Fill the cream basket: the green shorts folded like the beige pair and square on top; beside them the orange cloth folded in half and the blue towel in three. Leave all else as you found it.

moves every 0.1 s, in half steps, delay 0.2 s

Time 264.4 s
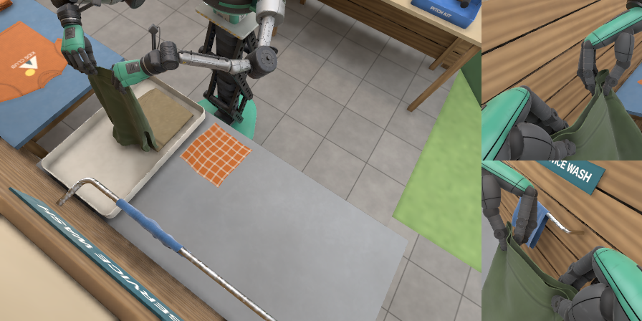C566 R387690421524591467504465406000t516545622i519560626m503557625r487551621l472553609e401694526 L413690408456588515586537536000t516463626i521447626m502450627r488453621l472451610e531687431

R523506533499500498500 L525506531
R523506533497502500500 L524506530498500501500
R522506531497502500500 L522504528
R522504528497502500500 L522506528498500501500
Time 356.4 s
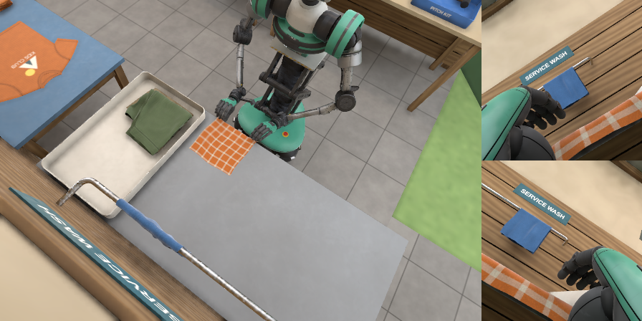C566 R496809449458534416485406469062t515508624i521585625m504585625r487586622l472588609e522784574 L536810423432534435525594524063t515492625i521415625m503414625r487414622l473412610e649775461

R496500495 L499500496
R493500492 L495500491
R492498491501498502500 L492500488
R493498492t500502500i500498500m500498500r500498500l500497500 L494500490t500498500i500502500m501503500r500503500l500501500
R496496495500500500500t500506500i500497500m500499500 L498498494t501496500i500503500m501501500l500503500
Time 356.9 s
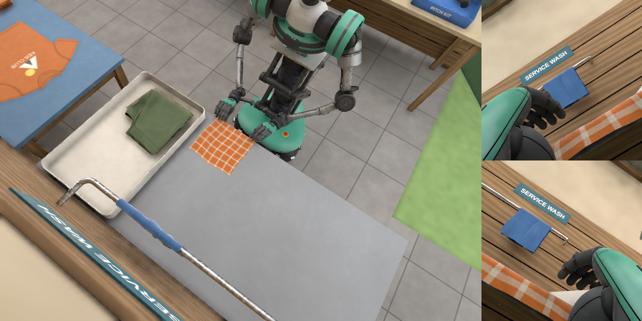C566 R496809448459534416485406469062t515508624i521585625m504585625r487586622l472588609e521784574 L535810421432534435525594524063t515492625i521415625m503414625r487414622l473412610e649775460

R500494500t500503500m500498500r500498500 L500494497t501488499i500507500m500503499r500505500l500505500
R501492502t500504500i500498500r500496500l500497500 L501492502t500497500i500503500m500504500l500502500
R500492503t501512499i500493500m500496499r500493500l500494500 L503492503t500493500i500505500m500504500r500504500l500504499
R500492503t500503500i500495500m500495500r500496500l500496500 L503492503t501484497i500510499m500507499r500507500l500507499
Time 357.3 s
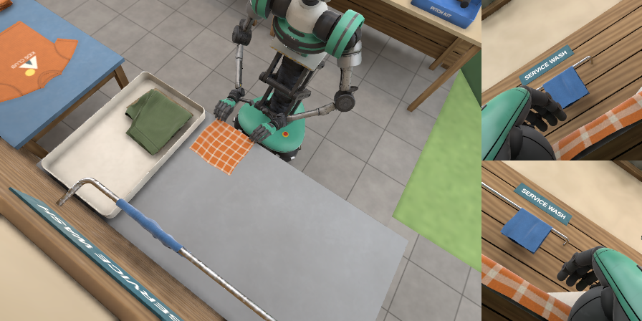C566 R495808447459534416485406469055t515513624i521582625m504583625r487583622l472584609e521784573 L535809420432534435525594524050t515484624i521420625m504418625r487419622l473417610e648775460

R500492503t500502500i500495500m500495500r500495500l500496500 L501492502t500497500i500504500m500503500r500504500l500502500
R501494502m500495500r500497500 L501494502t500501500i500501500r500505500l500504500
R501494502t500506500i500497500m500499500r500495500l500496500 L501494502t500497500i500502500m500502500r500505500l500506500
R503494503t501519497i500491499m500496499r500496500l500496500 L503494503t500501500i500502500m500504500r500502500l500503500
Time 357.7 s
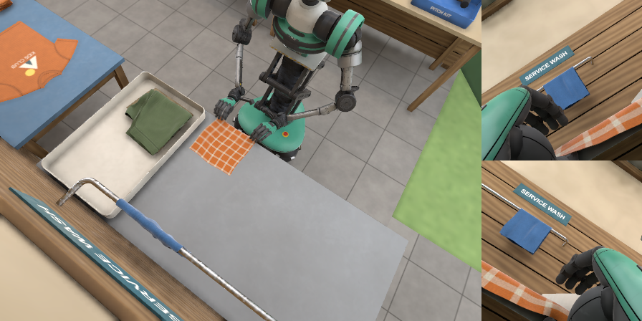C566 R495807447459534416485406469044t515518624i521576625m504578625r488577622l472579609e521784574 L535808421432534435525594524037t516477624i521426625m504423625r487424622l473421609e649775460

R502492506t500502500i500496500m500496500r500496500l500496500 L503494503t499499500i500504500m500504500r500503500l500503500
R502494506t499498501i500497500m500496500r500497500l500497500 L504494505t499501501m500504501
R501494504t499497502i500498501m500496501r500496500l500495500 L504494505t500498500i500504500m500504500r500504500l500504500
R503494503m500496501e507502505 L503494503t500497500m500505500r500503500
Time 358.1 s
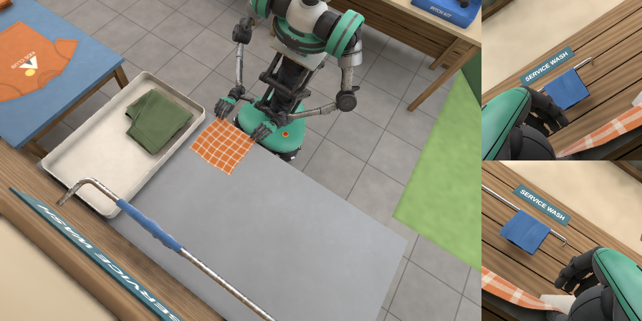C566 R495806448459534416485406469030t516527623i521570625m504573625r488572622l472574609e521784575 L535806421432534435525594524034t515477624i521429625m504427625r487428622l473426609e650774460

R503494503t500504500i500495500m500495500r500495500l501495500e508502506 L503494503t500495499m500502499r500504500l500504500
R503494503t500504500m500494500 L503494503t501483496i500507499m500504499r500504500l500504500
R501494504t500507498i500496499m500498499r500494500l500495500 L503494503t500498500i500503500m500504500r500505500l500504500
R501498504t500502500i500498500m500498500r500498500l500498500 L503498503498502501500t500501502i500503501l500504500
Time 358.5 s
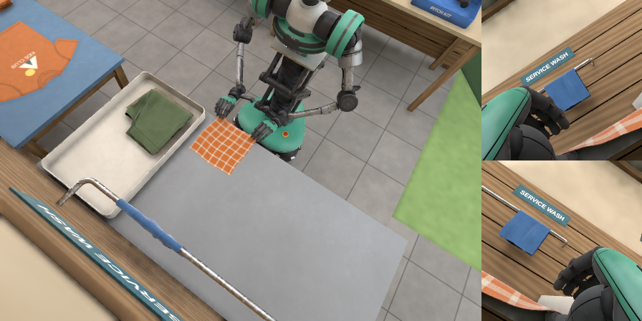C566 R496804449459534416485406469024t515528625i521565625m504567625r488566622l473568609e522784577 L536805422432535435525594524022t515469623i521434625m504432625r487434622l473432609e651774460

R503504503t500503500i500496500m500495500r500495500l500495500 L501502502t499503502i500502501m500503501r500505500l500505500
R501506502m500496500r500497500 L501504502t500499501i500504500m500504500
R501504502t500504500i500495500m500495500r500495500l500495500 L501504502t500496500i500506500m500505500r500505500l500505500
R500504503t500504500i500496500m500495500 L501506502t500495500i500505500m500505500
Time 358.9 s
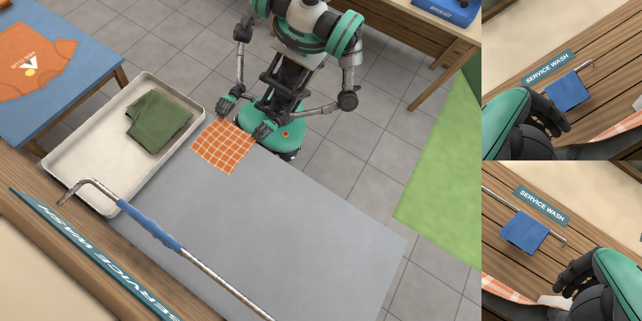C566 R496805449459534416485406469015t515532624i521561625m504562625r488561622l472563609e522784577 L536805422432534435524594523017t515469624i521438625m504437625r487439622l472437609e652774459

R500506503t500504500i500495500m500495500r500495500l500495500 L501506502t500495500i500505500m500505500r500505500l500505500
R501506502t500504500i500495500m500495500r500495500l500495500 L501506502t500495500i500506500m500505500r500506500l500505500
R501504502t500504500i500495500m500495500r500494500l500494500 L501506502t500495500i500506500m500505500r500506500l500505500
R501504502t500504500i500495500m500495500r500494500l500494500 Lt500495500i500506499m500505500r500506500l500505500
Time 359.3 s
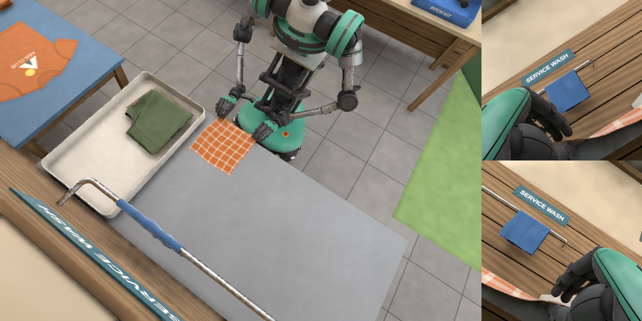C566 R496806450459534416485406469006t515536624i521556625m504557625r488556622l472558609e522784577 L537807423432534435524594523006t515464624i521444626m504442625r487444622l472442609e651774460

Rt500504500i500495500m500495500r500494500l500494500 Lt500495500i500506499m500505500r500506500l500505500
Rt500505500i500494499m500494500 Lt500494500i500506499m500505500l500505500
R500498500t500507499i500494498m500494499 Lt500493499m500505500
Rt500511496i499492497m500496498 Lt500491498m500501499
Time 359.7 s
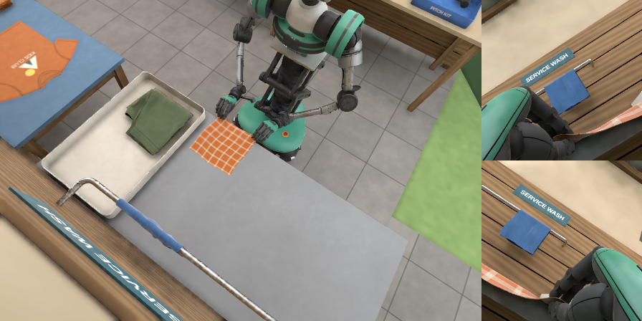C566 R496807450459534416485406469000t515538625i521553626m504552626r487549622l472551610e522784577 L537807423432534435524594523000t515461625i521448626m504449625r487452622l472449609e651774460

Rt502527488i498484493m501492495r500499500 Lt502477491i498513495m500505497
Rt505540479i497476489m501488493 Lt505463482i497520491m501509495
Rt506541477i495476488m501488493 Lt506457475i497525488m501512494
hold
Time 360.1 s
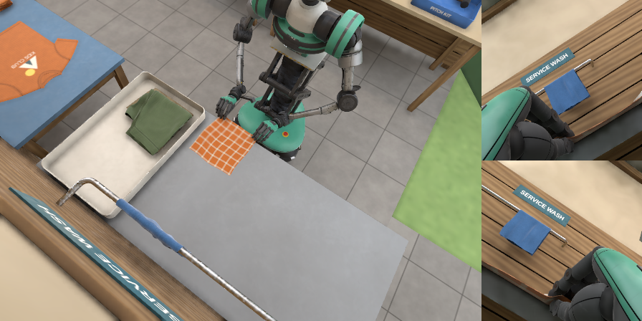C566 R497807450459534416485406469000t514543624i524549625m503549626r487547622l472549609e522784577 L537807423432534435524594523000t515459625i521449626m504451625r487453622l472451609e651774460

Ri496477488m502488493 Lm500510494
Rm498487493
hold
hold
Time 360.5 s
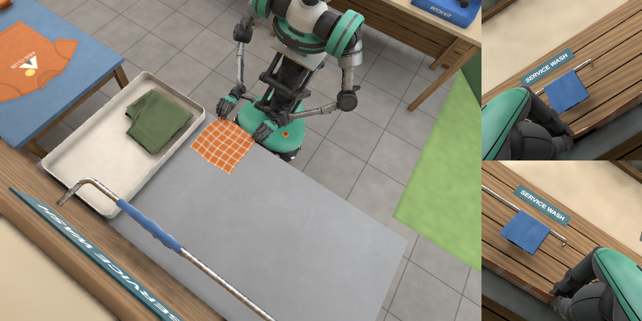C566 R497807450459534416485406469000t514545623i522551626m504549625r487547622l472549609e522784577 L537807423432534435524594523000t515457625i522449626m505452625r487453622l472451609e651774460

hold
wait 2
Re482494497
Re470490497
R496496498 L500496497
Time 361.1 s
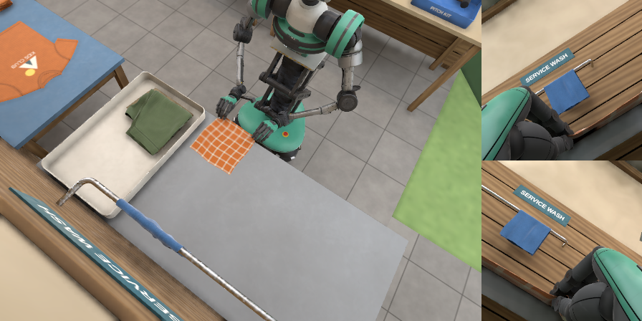C566 R497807450459534416485406469000t514545623i522551626m504549626r487547622l472549609e521784577 L537807423432534435524594523000t515457625i522449626m505452625r487453622l472451609e651774460

R492490494502500499500 L496490493502498499500
R488478486503500497500 L492478485505498496500
R482468479507500496500 L487466477506500495500
R478456472509500495500 L482454470508500493500
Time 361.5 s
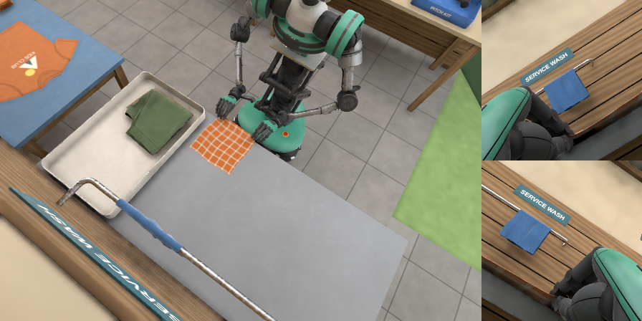C566 R496805449459535416484406468000t514545623i522551626m504549626r487547622l472549609e518783576 L536806422432535435525594524000t515457625i522449626m505452625r487453622l472451609e651774460

R474448467510500494500 L478446466510498494500
R470440465512500492500 L478440463512498492500
R470436465513500491500e531514475 L477434462512498492500
R474438470512500492500 L481436466512498492500t506461477
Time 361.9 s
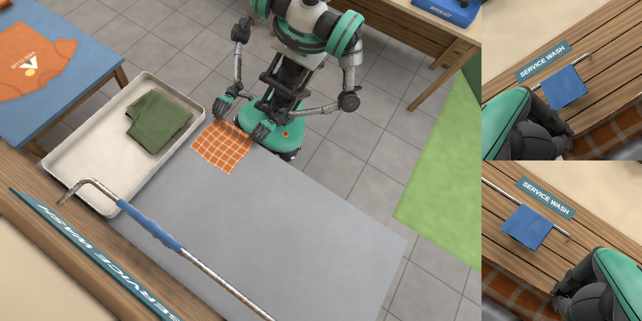C566 R492797443461542418481409462000t514545623i522551626m504549626r487547622l472549609e519783575 L532797416434542438529591531000t515456624i522449626m505452625r487453622l472451609e652772457

R476442476510500494500e516506473 L483442472509498492500e496480477
R480444480509500495500e459486483 L487446477509500492500
R484442485510498494500 L490442482510500494500
R485444489512498492500 L491440487512498492500
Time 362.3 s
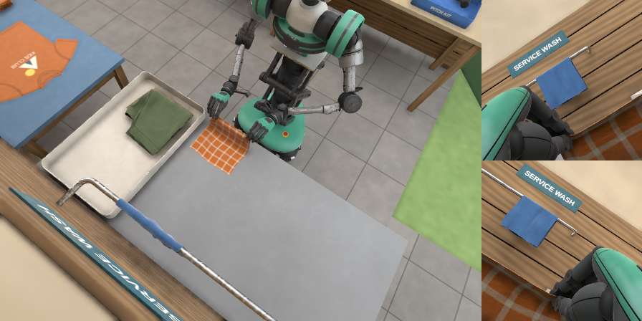C566 R487785436464551422476414455000t514545623i522551626m504549626r487547622l472549609e525786569 L527785410437550441534586538000t515456624i522449626m505452625r487453622l472451609e651769453

R489442496513500491500 L493438492512498492500
R493440501515500492500 L499436496512498492500
R495436504515498492500 L500434500513498491500e495466467
R494432505516498491500 L498432504515498490500
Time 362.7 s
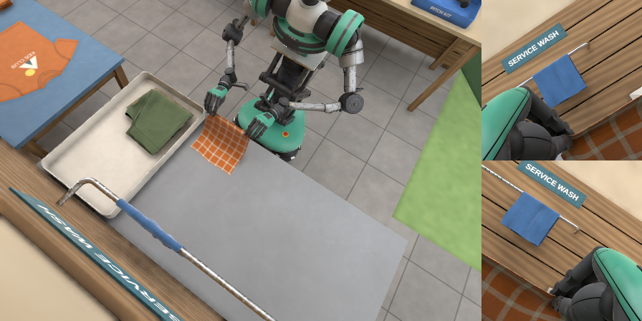C566 R485773435468559426471419449000t514545623i522551626m504549626r487547622l472549609e507778567 L525773408440558445538581545000t515455624i522448626m505452625r487453622l472451609e650765448

R492430507516498491500e434440486 L497428505515498487500
R494426508518498490500 L497424505516498488500
R494424508518498490500 L498422507516498488500
R494424508518498490500 L499424508516498488500
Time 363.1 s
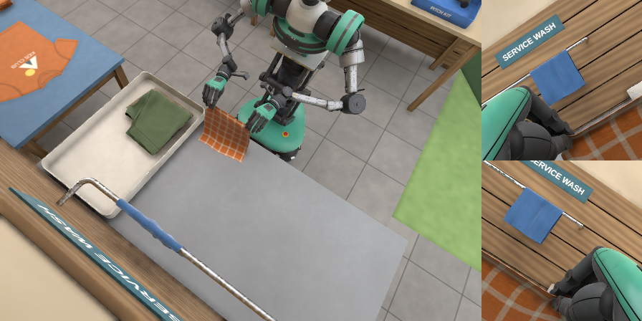C566 R484759435473568432467427440000t514546623i522551626m504549626r487547622l472549609e493768565 L525759410445568451543573553000t515455624i522448626m505451625r487453622l472451609e648758442

R492424509518498490500 L499424508515498490500e469460471
R492424509516498491500 L498426507515498490500
R494428508516500491500 L497428508515500490500
R494432508516500491500 L497432508515500490500
